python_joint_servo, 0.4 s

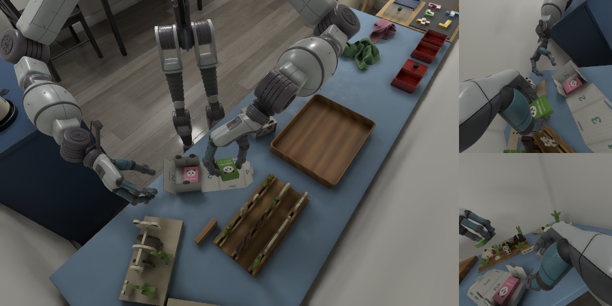R joints 28 53 -33 98 110 -20 -5, 669 -217 893, 12 83 -55, 98 0 22, 67, tips 21 14 153, 30 101 155, 6 101 154. L joints 68 38 -60 100 77 -53 -45, 716 21 979, 34 -10 -93, -4 99 -12, 45, tips 22 -24 153, 30 -90 155, 6 -90 154. Torso joints 534. Base. Camera 1099 -62 1631, -54 13 -83, 23 97 0
right.servo_j([0.488, 0.920, -0.576, 1.714, 1.928, -0.348, -0.084])
right.gripper.move(0.067)
right.move_thumb(0.021, 0.014, 0.153)
right.move_index(0.030, 0.101, 0.155)
right.move_middle(0.006, 0.101, 0.154)
left.servo_j([1.184, 0.669, -1.044, 1.743, 1.337, -0.932, -0.792])
left.gripper.move(0.045)
left.move_thumb(0.022, -0.024, 0.153)
left.move_index(0.030, -0.090, 0.155)
left.move_middle(0.006, -0.090, 0.154)
torso.move(0.534)
base.move(0.000, 0.000, 0.000)

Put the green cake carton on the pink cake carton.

right.move_thumb(0.021, 0.013, 0.153)
left.servo_j([1.206, 0.569, -1.123, 1.760, 1.344, -1.028, -0.748])
left.gripper.move(0.030)
left.move_thumb(0.022, -0.032, 0.152)
left.move_index(0.029, -0.085, 0.154)
left.move_middle(0.006, -0.087, 0.154)
